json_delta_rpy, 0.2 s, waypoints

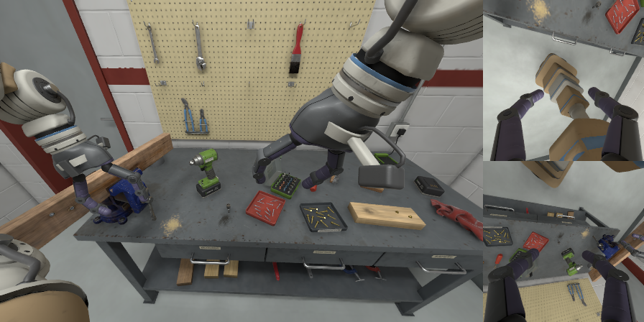R 314 78 454, 12 39 -91, -56 78 26, 70, tips 0 -48 146, 0 38 147. L 203 399 343, 9 -29 -95, 61 -74 28, 72, tips 0 49 146, 0 -40 147. Camera 94 44 628, 74 38 -55, 45 -89 0

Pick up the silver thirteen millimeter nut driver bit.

{"right": {"position": {"x": 15.5, "y": 7.6, "z": -25.6}, "rotation": {"roll": 5.9, "pitch": -5.1, "yaw": 9.3}, "grip": 0.42, "thumb": {"thumb_x": 0.0, "thumb_y": 8.0, "thumb_z": 0.0}, "index": {"index_x": 0.0, "index_y": -12.0, "index_z": 0.0}}, "left": {"position": {"x": 3.0, "y": 11.3, "z": -34.2}, "rotation": {"roll": -4.7, "pitch": 0.9, "yaw": 11.0}, "grip": 0.43, "thumb": {"thumb_x": 0.0, "thumb_y": -8.0, "thumb_z": 0.0}, "index": {"index_x": 0.0, "index_y": 12.0, "index_z": 0.0}}}
